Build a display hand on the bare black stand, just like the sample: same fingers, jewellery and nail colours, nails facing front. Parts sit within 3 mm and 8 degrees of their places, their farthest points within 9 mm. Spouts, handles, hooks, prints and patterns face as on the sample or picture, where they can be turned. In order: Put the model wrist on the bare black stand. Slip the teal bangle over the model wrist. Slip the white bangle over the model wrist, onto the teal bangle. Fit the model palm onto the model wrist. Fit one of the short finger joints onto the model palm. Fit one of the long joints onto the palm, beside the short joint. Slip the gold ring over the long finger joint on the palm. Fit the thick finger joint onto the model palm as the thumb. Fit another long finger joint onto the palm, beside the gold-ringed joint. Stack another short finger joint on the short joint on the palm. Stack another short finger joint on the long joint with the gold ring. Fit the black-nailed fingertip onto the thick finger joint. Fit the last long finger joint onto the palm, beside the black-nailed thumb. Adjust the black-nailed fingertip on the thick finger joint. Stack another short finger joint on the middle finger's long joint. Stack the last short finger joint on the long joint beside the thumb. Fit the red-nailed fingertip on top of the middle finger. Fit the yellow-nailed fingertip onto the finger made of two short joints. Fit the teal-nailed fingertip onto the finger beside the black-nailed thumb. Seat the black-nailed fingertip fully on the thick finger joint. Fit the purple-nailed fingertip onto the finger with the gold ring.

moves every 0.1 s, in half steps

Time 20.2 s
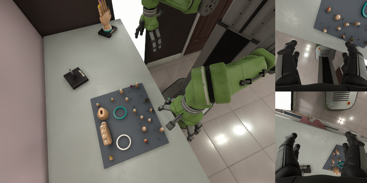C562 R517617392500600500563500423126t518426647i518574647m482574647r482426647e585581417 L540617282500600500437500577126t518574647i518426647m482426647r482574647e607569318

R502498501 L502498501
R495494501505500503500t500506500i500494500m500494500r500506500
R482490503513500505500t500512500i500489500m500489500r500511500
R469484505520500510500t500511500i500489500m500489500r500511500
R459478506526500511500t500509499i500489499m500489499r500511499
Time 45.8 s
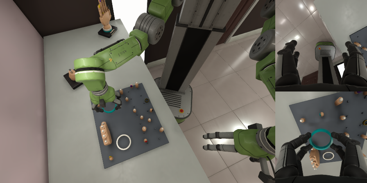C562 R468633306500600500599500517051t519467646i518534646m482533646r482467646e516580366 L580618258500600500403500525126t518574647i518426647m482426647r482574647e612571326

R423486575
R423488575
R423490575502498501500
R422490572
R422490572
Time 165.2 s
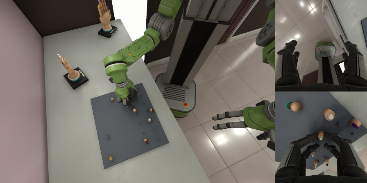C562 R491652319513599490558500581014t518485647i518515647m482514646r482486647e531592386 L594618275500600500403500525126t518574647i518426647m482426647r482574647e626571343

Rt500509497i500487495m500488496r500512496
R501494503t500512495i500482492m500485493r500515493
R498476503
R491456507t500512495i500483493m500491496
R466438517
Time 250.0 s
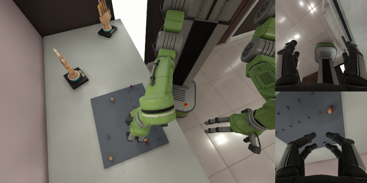C562 R499632276472596501497500400025t519480646i518521647m482520647r482479647e535587349 L594634274500600500403500525126t518574647i518426647m482426647r482574647e626592342

R552534456499490502500
R535528472499492502500
R516522489
R504514498
R498504503498500499500
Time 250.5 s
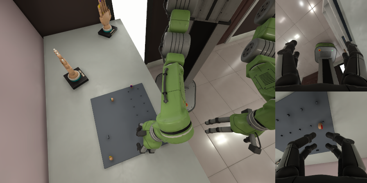C562 R507639268470595499503500400025t519480646i518521647m482520647r482479647e539584345 L594634274500600500403500525126t518574647i518426647m482426647r482574647e626592342

hold
hold
hold
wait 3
R498498503
hold
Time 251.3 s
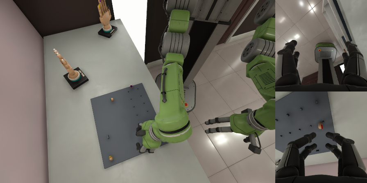C562 R507640268471596499503500400025t519480646i518521647m482520647r482479647e539585345 L594634274500600500403500525126t518574647i518426647m482426647r482574647e626592342

hold
hold
R501516505
R501536505
R501548505
R502546504
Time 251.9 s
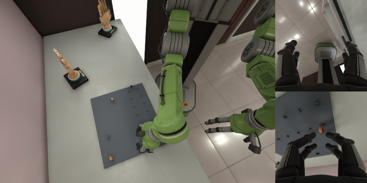C562 R507646269471596499503500400025t519480646i518521647m482520647r482479647e539585346 L594634274500600500403500525126t518574647i518426647m482426647r482574647e626592342

R501534505
R501516503
hold
R501498503
hold
hold
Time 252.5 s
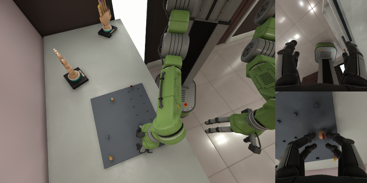C562 R507651269471596499503500400025t519480646i518521647m482520647r482479647e539586346 L594634274500600500403500525126t518574647i518426647m482426647r482574647e626592342

R501498503
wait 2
R502498501t500504500i500495500m500495500r500505500
hold
Rt500504500m500495500r500505500
R502500504t500504500i500495500m500494500r500505500
Rt500504500i500495500m500495500r500505500
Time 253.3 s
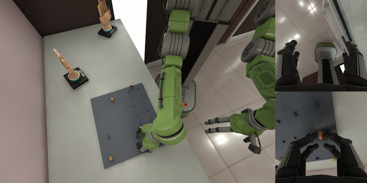C562 R507652269471596499503500400014t519485646i518515647m482514647r482485647e539585346 L594634274500600500403500525126t518574647i518426647m482426647r482574647e626592342

R501498503t500504500i500495500m500494500r500505500
Rt500499500i500499500m500494500r500505500
R501494503500498500500m500494500r500505500
R496480507500496500500m500494500r500505500
R485466514501490498500r500505500
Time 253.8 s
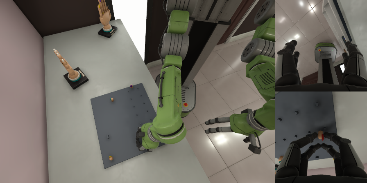C562 R506649269471596498505500400014t519484647i518514647m482506647r482492647e539586346 L594634274500600500403500525126t518574647i518426647m482426647r482574647e626592342

R457470533502480497500t500504499i500493498m500495498r500505498
R430482551505468496500t500510497i500486495m500488494r500512494
R414490563505462496500t500515495i500479491m500481489r500519490
R411492563505460496500t500514494i500480491m500481489r500519490
R415492566504460498500t500514494i500480490m500481489
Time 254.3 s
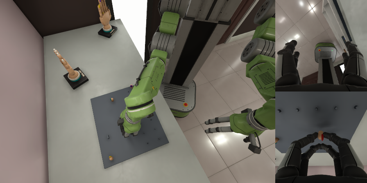C562 R487645283476597493535502406009t519487646i518511646m482504646r482494646e531594357 L594634275500600500403500525126t518574647i518426647m482426647r482574647e626592342

R417488565504460498500
R419482566502462497500
R419478566502462497500i500480491
R421476567504460498500
R423472566503460499500
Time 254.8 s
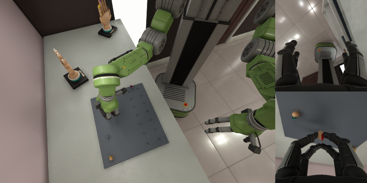C562 R466640300483598487566502425009t519487646i518511646m482504646r482494646e522597368 L594634275500600500403500525126t518574647i518426647m482426647r482574647e626592342

R425466567501460498500
R428462567501460498500
R429456565501460498500
R431454566501460498500
R432452567500460500500
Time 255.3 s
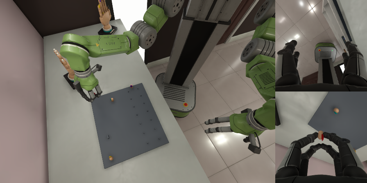C562 R446630317490598482588500453009t519487646i518511646m482504646r482494646e510594375 L594634275500600500403500525126t518574647i518426647m482426647r482574647e626592342

R435450566500460500500
R438446565498460499500
R439440564498460499500
R442440563498460499500
R442438563497460501500
